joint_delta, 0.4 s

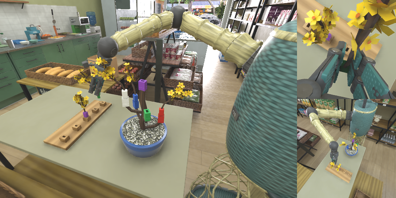R joints 113 38 66 106 83 61 58, 818 -95 1034, 41 9 -91, 21 -98 0, 15. Torso joints 646. Base. Camera 396 451 1375, 21 -82 -53, -97 -25 0

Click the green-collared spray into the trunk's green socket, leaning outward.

R541536539548586503330494 B500500500
